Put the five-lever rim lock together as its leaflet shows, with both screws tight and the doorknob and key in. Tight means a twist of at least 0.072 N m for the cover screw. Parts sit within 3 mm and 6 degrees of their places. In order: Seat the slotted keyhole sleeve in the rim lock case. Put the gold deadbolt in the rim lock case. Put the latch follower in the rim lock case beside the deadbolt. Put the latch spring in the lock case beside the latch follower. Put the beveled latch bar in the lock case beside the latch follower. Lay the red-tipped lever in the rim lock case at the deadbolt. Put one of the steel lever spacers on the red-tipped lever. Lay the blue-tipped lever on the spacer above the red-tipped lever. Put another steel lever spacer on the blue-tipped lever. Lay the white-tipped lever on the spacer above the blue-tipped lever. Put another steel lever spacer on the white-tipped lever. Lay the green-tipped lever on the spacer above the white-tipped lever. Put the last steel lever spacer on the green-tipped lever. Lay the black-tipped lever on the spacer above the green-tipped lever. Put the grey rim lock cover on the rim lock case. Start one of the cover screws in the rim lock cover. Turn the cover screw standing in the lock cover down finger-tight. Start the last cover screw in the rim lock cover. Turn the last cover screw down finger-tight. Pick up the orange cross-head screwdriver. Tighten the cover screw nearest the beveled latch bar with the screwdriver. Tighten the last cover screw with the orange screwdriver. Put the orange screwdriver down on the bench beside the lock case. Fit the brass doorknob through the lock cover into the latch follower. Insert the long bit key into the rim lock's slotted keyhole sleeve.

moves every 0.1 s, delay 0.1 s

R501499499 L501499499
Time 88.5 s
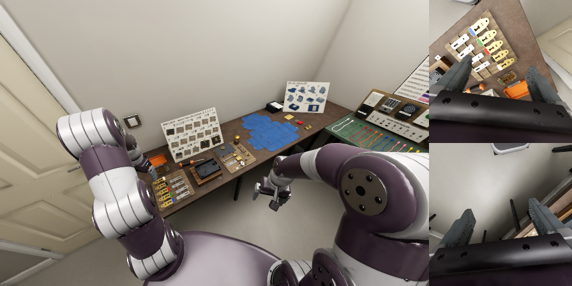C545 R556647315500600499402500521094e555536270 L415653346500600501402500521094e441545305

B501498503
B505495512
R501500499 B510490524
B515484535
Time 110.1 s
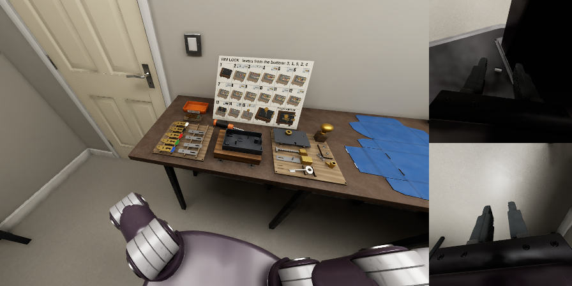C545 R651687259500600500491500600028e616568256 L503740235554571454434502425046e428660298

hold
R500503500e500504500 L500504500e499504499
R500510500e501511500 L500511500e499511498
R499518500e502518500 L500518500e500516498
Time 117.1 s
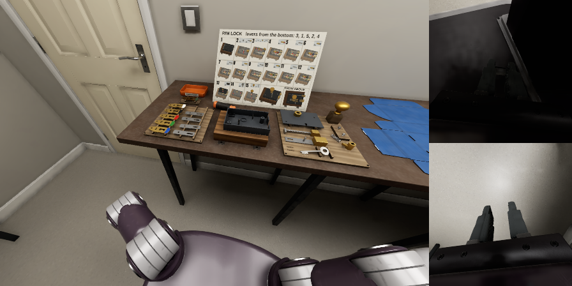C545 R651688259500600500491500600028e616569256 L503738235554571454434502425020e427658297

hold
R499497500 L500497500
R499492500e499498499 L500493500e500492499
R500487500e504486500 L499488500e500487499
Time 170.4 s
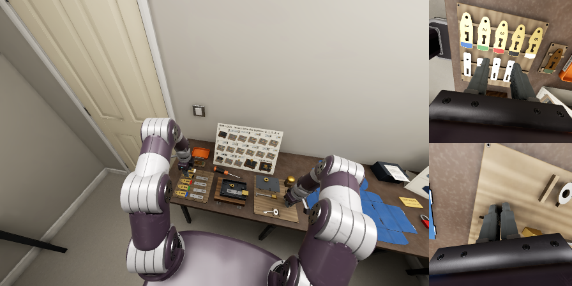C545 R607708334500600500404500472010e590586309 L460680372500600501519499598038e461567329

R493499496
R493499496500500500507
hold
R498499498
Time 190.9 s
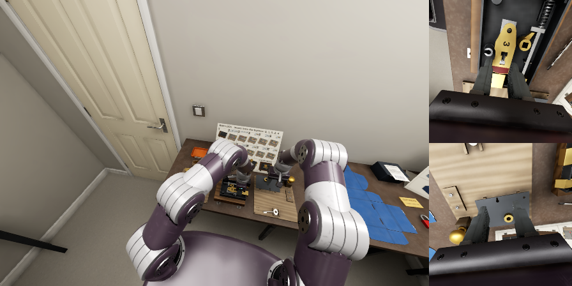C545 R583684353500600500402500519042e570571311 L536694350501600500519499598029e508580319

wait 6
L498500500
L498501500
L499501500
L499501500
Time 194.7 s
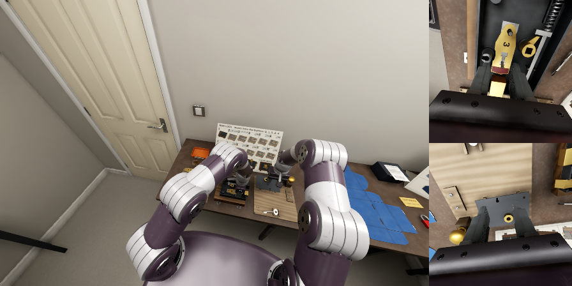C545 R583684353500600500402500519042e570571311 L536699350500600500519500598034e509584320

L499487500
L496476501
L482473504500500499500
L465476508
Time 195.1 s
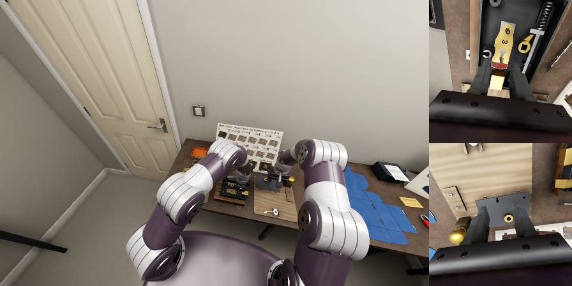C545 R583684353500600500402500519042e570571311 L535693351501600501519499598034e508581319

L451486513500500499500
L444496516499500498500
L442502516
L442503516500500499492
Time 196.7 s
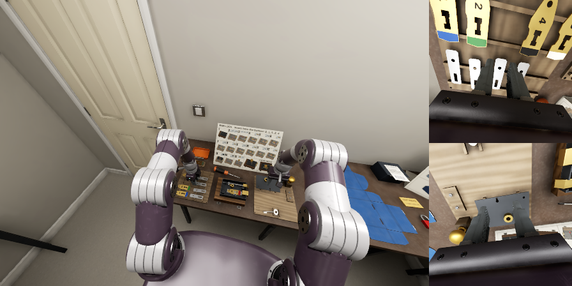C545 R583684353500600500402500519042e571571311 L470702369508600499519500598026e464583336

hold
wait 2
L501499499
hold
hold
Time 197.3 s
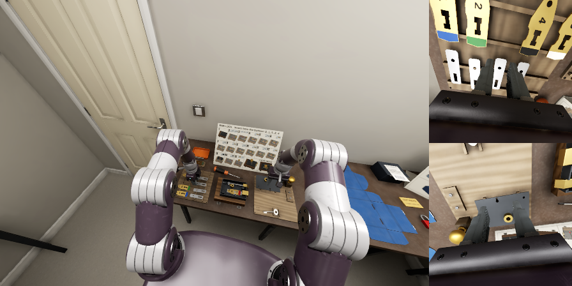C545 R583684353500600500402500519042e571571311 L470702369508600499519500598026e465583336

hold
L500503499
L501507499
L501508499
L500506498
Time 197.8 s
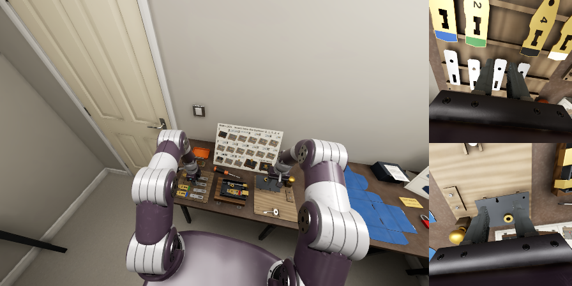C545 R583684353500600500402500519042e571571311 L471704369508600499519500598026e465586337

L500503498
hold
hold
L500499499500500500487
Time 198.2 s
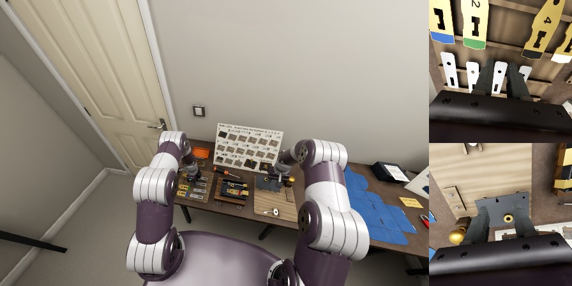C545 R583684353500600500402500519042e571571311 L471706369508600499519500598026e465586337

hold
hold
hold
L500499499501500500492
hold
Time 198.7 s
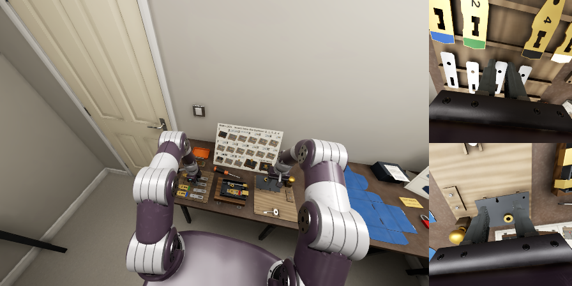C545 R583684353500600500402500519042e571571311 L471706369508600499519500598019e465586337

hold
L500489499
L502477498
L514468494
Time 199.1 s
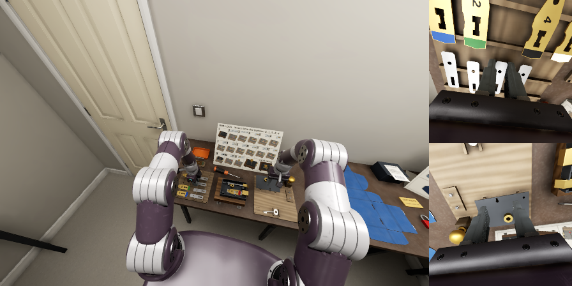C545 R583684353500600500402500519042e571571310 L471703368508600500519499598019e465582336

L529466489
L542477486
L551491483
L555498482
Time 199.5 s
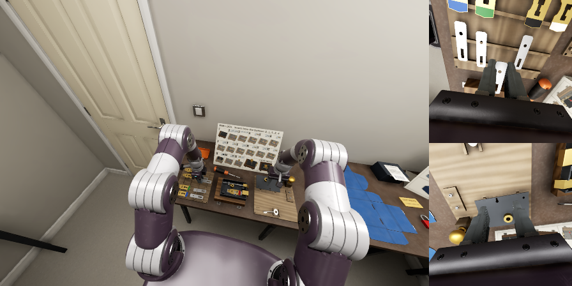C545 R583684353500600500402500519042e571571311 L485692365507600500519498598019e476574330

L555499482
L553500482
L551500482
L543501485
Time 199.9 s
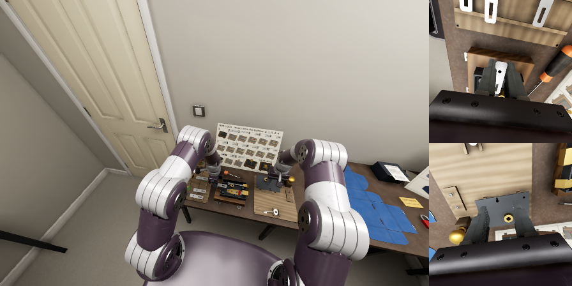C545 R583684353500600500402500519042e571571311 L505692358507600500519499598019e487574326

L532502489
L519505493
L508507497
hold
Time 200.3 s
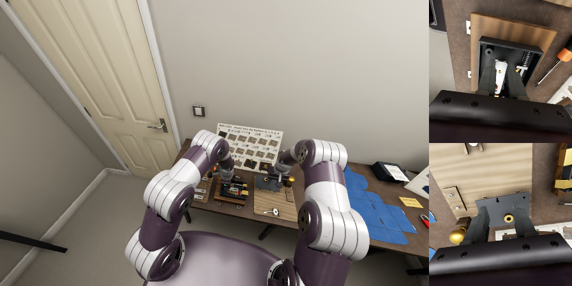C545 R583684353500600500402500519042e570571311 L520693354508600500519499598019e496577324

L499501499500500500500
hold
hold
L499500499
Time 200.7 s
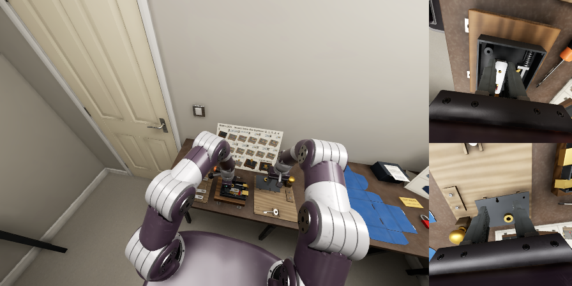C545 R583684353500600500402500519042e571571311 L520694354508600499519499598019e497577324

L499502499
hold
hold
L500500499
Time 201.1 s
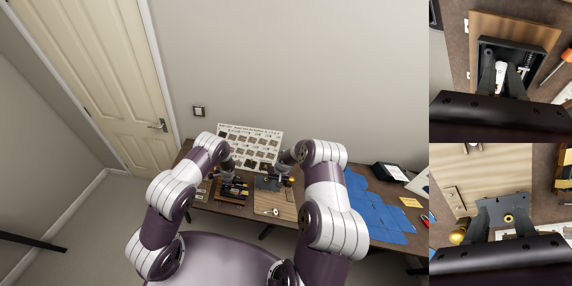C545 R583684353500600500402500519042e571571311 L520695354508600499519499598019e497577324

L500500498
hold
L500499500
L500500500
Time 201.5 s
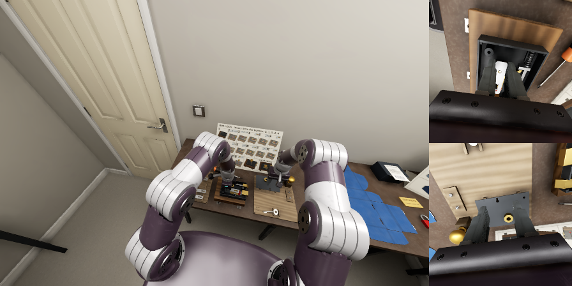C545 R583684353500600500402500519042e571571311 L520695354508600499519499598019e497578324

L499500498
L499500499
hold
hold
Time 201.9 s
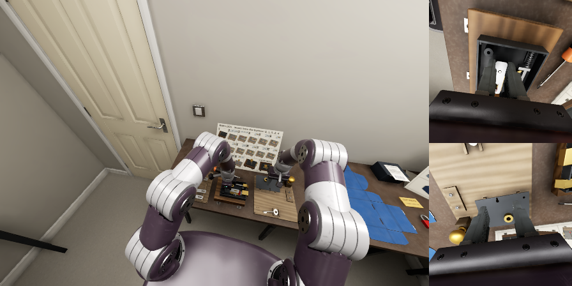C545 R583684353500600500402500519042e571571311 L520696354508600499519499598019e497578324

L499500499
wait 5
L499499499
hold
hold
L499503499
L499506499
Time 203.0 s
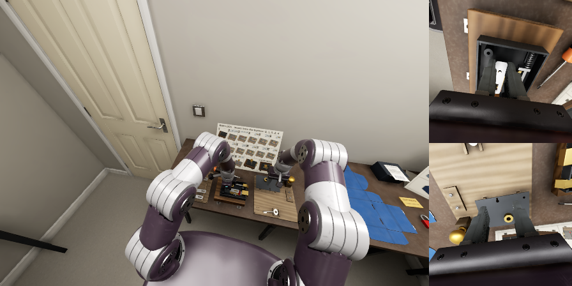C545 R583684353500600500402500519042e570571311 L520696354508600499519499598019e497579324

L499507499
L499505499
L499503499
hold
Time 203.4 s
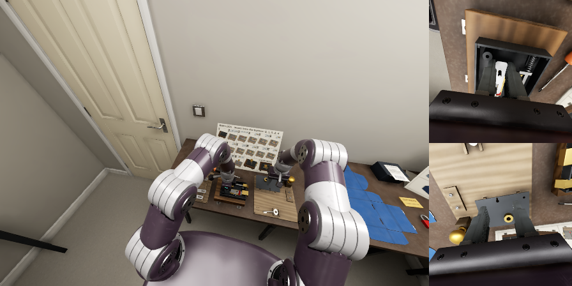C545 R583684353500600500402500519042e570571311 L520699354508600499519499598019e498581325

hold
L499500498500500501514
L499500498500500501505
L499500499500500500500
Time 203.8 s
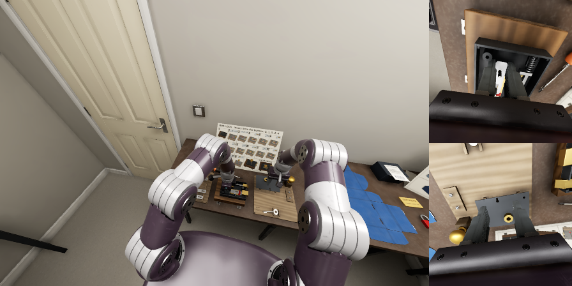C545 R583684353500600500402500519042e571571311 L520699353507600499519499598033e498581325

hold
hold
hold
L499485499
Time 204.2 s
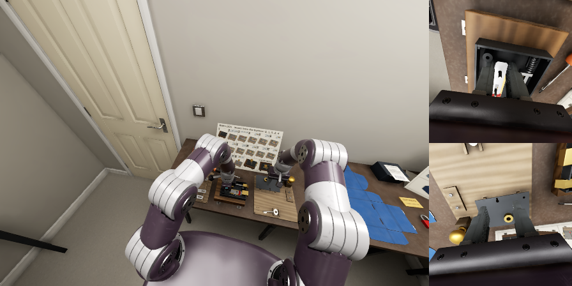C545 R583684353500600500402500519042e571571311 L520699353507600499519499598024e498581325

L495473499
L477472498
L457478497500500501500
L443489496500500502500
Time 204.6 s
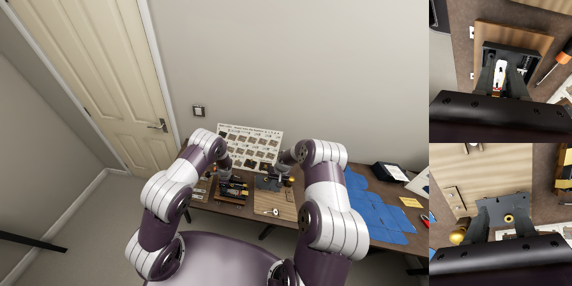C545 R583684353500600500402500519042e570571311 L510689353507600500519499598024e490571323

L437498496500500503500
L434503496
L434503496500500503508
L434504496
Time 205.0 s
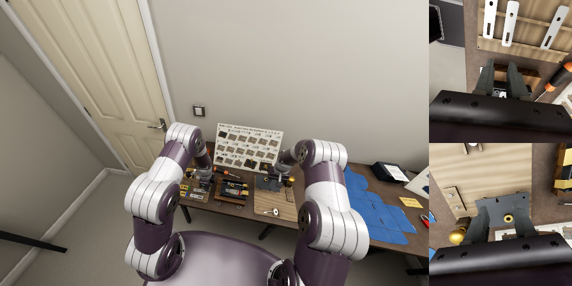C545 R583684353500600500402500519042e571571311 L484689351505600500519499598032e475568324

L436507495500500503500
L445515495501500503500
L455523496
L473525498500500502500
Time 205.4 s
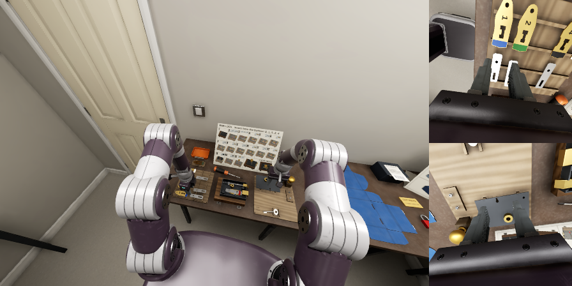C545 R583684353500600500402500519042e571571311 L461696350502600500519499598032e460572328

Re500501500 L487522499e493518515
L496512499
L499504499501500501500
hold
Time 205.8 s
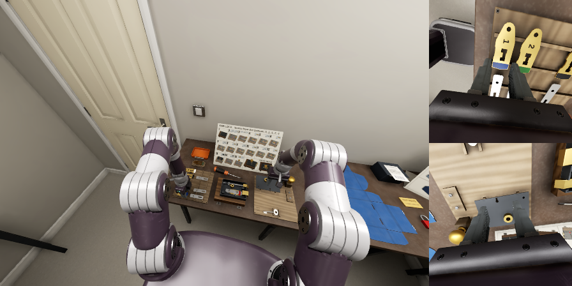C545 R583684353500600500402500519042e571572310 L457702349501600500519500598032e458577331

hold
L500504499
L500508499501500501500
L500508499
